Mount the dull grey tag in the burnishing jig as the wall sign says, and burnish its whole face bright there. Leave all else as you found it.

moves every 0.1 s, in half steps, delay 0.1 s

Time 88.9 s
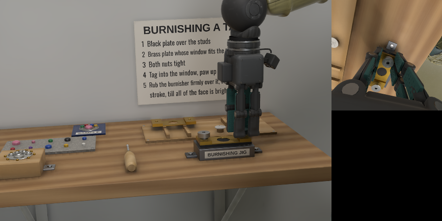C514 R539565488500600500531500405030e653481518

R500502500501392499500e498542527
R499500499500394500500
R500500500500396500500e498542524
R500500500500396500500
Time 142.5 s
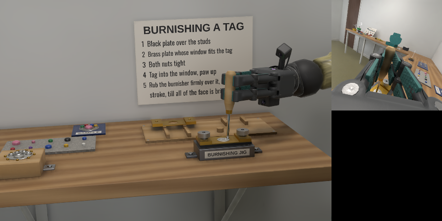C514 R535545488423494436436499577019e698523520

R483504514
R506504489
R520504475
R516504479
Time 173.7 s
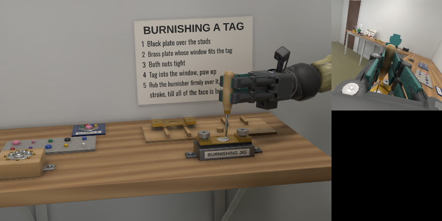C514 R533546489424492436436500577019e696524522

R506504489
R523504469
R519504473
R490504504
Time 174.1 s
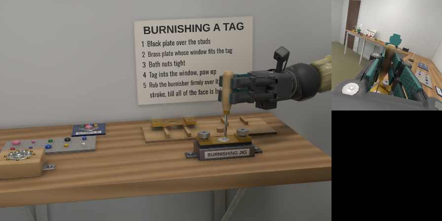C514 R534546487423492436436499577019e695524522

R469504534
R479504521
R507504487
R523504469
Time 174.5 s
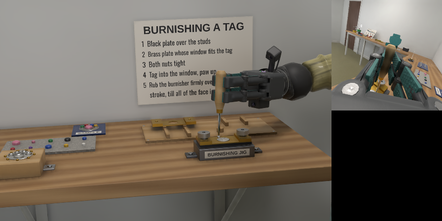C514 R531546490424492436436500576019e692522523

R517504475
R491504503
R470504529e466492517
R479504518
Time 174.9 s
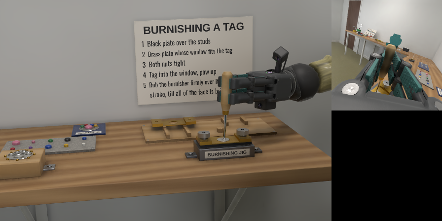C514 R532546488424492436436500577019e694523522

R504504490
R521504473
R519506476
R491506503
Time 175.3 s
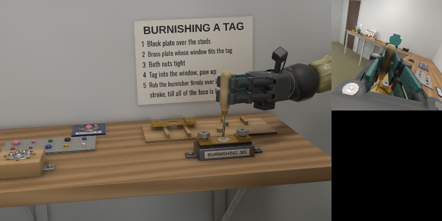C514 R533546487423492436436499577019e694524522

R471504528
R480504517
R504504490
R519506476
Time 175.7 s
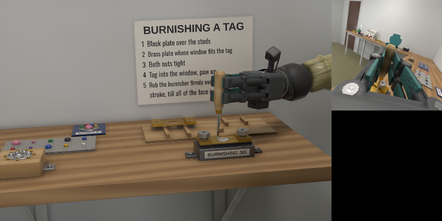C514 R530546489424492436436500577019e691522524

R514506480
R494506503
R477504522
R483506514
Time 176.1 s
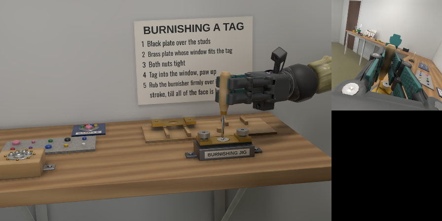C514 R531546488424491436436500577019e694523523

R501506493
R513506482
R511506483
R497506500
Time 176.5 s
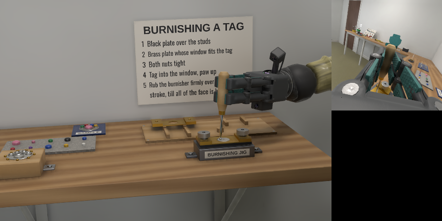C514 R532546487423491436436499577019e693523523

R484506515
R486506511
R500506497
R504506493
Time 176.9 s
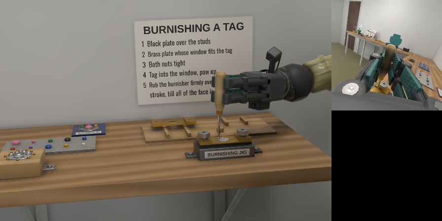C514 R530546488424491436436500577019e691522524

hold
hold
R504506493
R507506490
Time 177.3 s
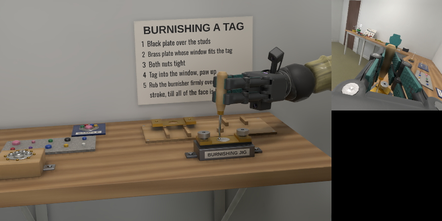C514 R531546487423491436436499577019e692523523

R497504500
R486504514
R493504504
R507504487
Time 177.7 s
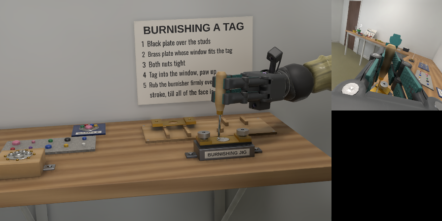C514 R530546488424492436436500576019e691522524

R503504494
R491504511
R496504504
R510504487
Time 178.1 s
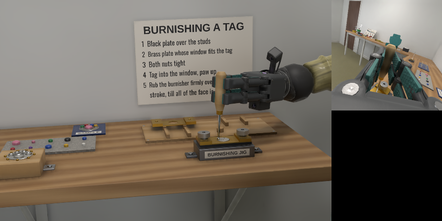C514 R530546488424491436436500577019e691522524

R504504496
R489504514
R496504504
R511504486
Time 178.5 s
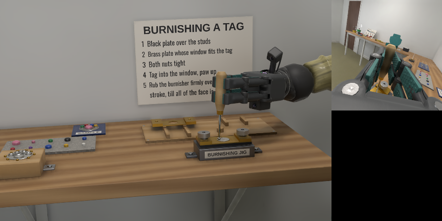C514 R530546488424491436436500576019e691522524

R504504496
R487504515
R493504504e497504503
R513504485
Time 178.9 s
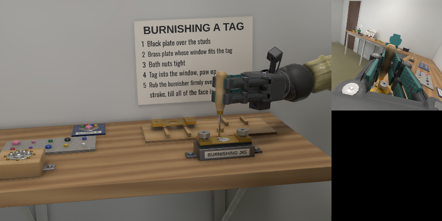C514 R530546488424492436436500576019e691522524

R504504496500500500500
R486504517
R487504513
R506504494
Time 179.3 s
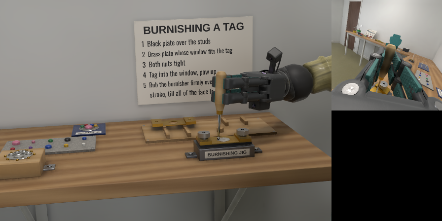C514 R530547489424491436435500576019e691523524

R517504483
R513504485
R494504506
R480504525
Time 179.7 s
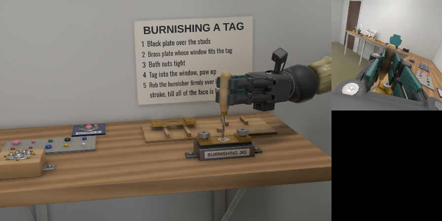C514 R532546486424491436436499577019e694524523

R489504514
R509504492
R520504478
R516504482
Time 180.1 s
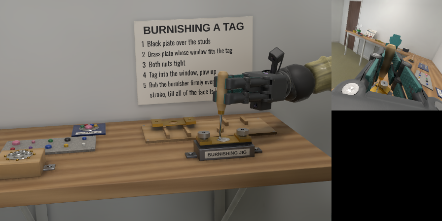C514 R532547488424491436436499577019e692523523

R493504507
R474504531
R484504518
R510504490
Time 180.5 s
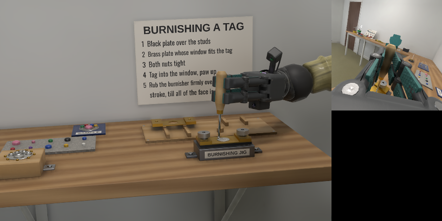C514 R530547490424491435435500576019e691523524

R524504473
R519504479
R494504508
R474504534
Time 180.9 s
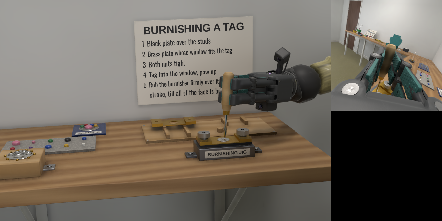C514 R533547486424491436436499577019e695524522

R483504520
R507504490
R526504472
R523504478
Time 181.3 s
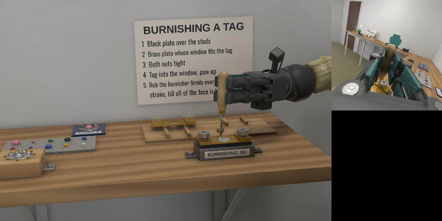C514 R532547488424491436436499577019e693523523

R494504508
R471504537
R481504521
R510504490
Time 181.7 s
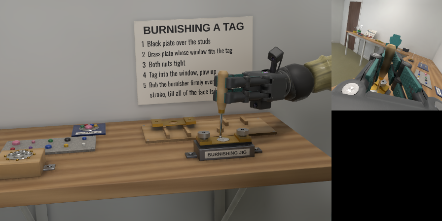C514 R531547491424491435435500576019e692522523

R527506471
R521506476
R494506508
R473504535e470492515
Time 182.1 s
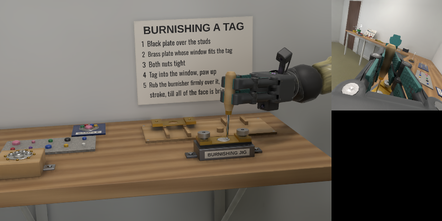C514 R535547487424491436436499577019e696524521

R483504522
R509506492
R524506473
R521506476
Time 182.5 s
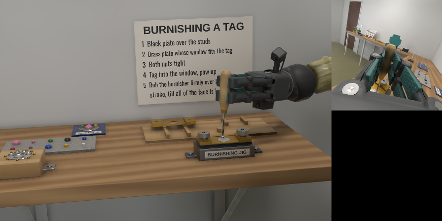C514 R534547489424491436436499577019e694524523

R496506507
R473504532
R481504521
R507506493
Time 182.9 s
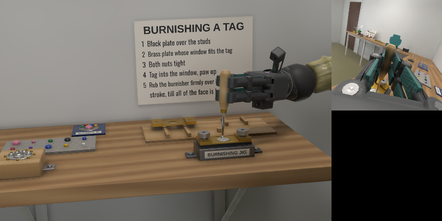C514 R532547492424491435435500576019e694524523

R524506476
R520506478
R496506504
R477506528
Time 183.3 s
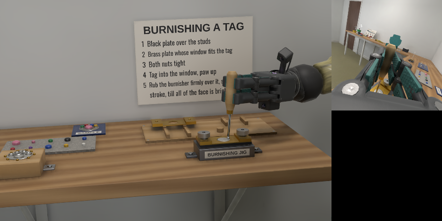C514 R536547488424491436436499577019e697525521

R483506520
R504506496
R519506479
R517506480
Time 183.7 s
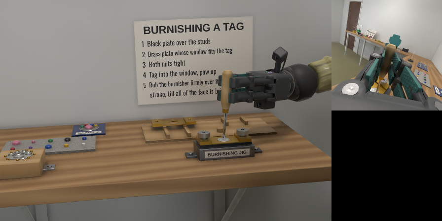C514 R534547490424491436436499577019e695524522

R494506506
R481506524
R491506508
R513506485
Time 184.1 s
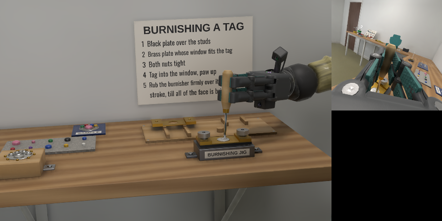C514 R533547492424491435435500576019e695524522

R513506487
R499506504
R491504508
hold
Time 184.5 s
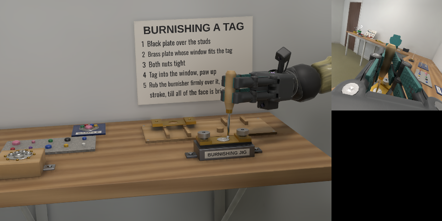C514 R535547490424491436435500576019e696524521

hold
R496504507
R493504510
R501504499
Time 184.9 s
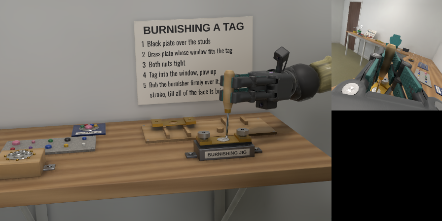C514 R534547491424491436435500576019e696524522

R510504487
R503504494
R490504510
R494504503
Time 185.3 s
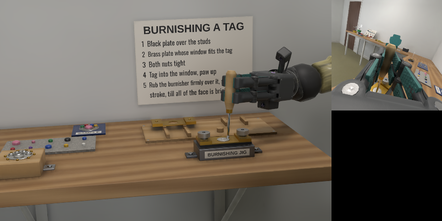C514 R535547490424491436436500577019e697524521

R509504489
R503504497
R489504511500500497500
R494504503
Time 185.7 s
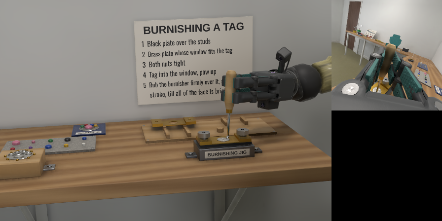C514 R535547491424491436436500577019e697524521

R510504487
R504504496
R487504513
R493504501
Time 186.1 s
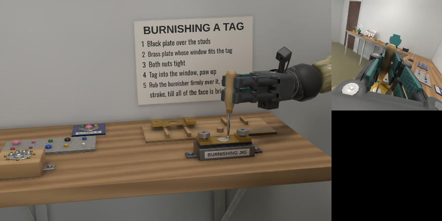C514 R535547491424491436436500577019e697524521

R510504485
R504504496
R487504515
R494504503e497504503
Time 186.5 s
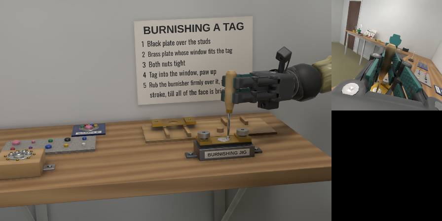C514 R535547491424491436436500577019e696524521

R511504483
R503504494
R483504517
R484504510
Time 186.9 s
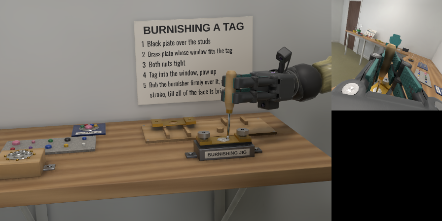C514 R535547490424491436436500577019e697525521

R504504490
R516504479
R511504483
R491504506
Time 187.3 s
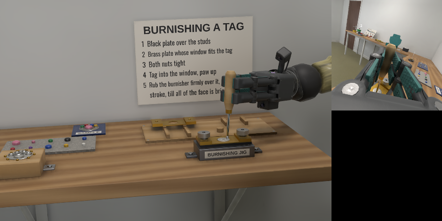C514 R535547489423491436436499577019e697524521

R476504524
R484504513
R506504489
R520506475
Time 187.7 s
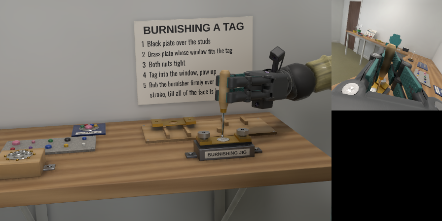C514 R533547491424491436436499577019e694523523

R516506479
R491506506
R471504528
R480504517
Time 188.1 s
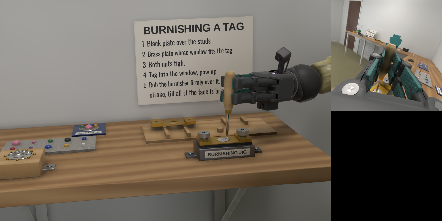C514 R534547490424491436436500576019e696524522

R506506489
R521506471
R517506475
R491506506
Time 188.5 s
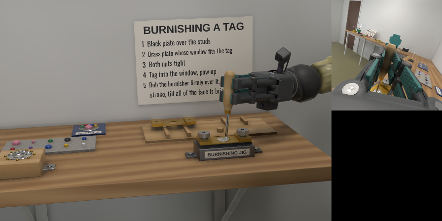C514 R535547488423491436436499577019e696524522

R469504531
R479504518
R506506486
R523506469
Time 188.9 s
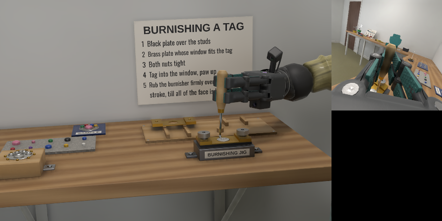C514 R532547491424491436436500576019e692522523

R519506476
R491506506
R469504531
R479504518
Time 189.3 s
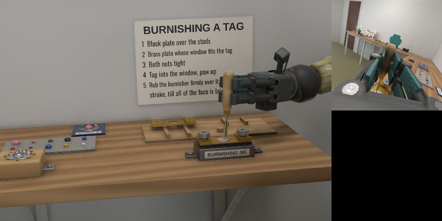C514 R533547489424491436436500577019e695524522

R506506489
R523506469
R519506473e524516490
R491506503
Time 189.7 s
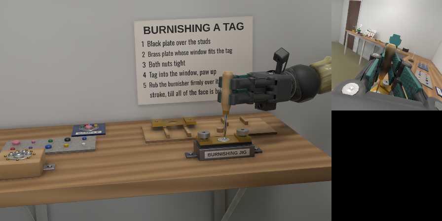C514 R534547487423491436436499577019e695523522

R470506532
R477506520
R504506490
R520506472
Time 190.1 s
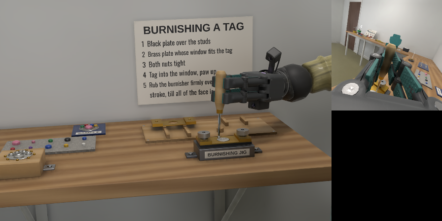C514 R531547490424491436435500576019e692523524

R517506475
R493506501
R471504528
R479506518
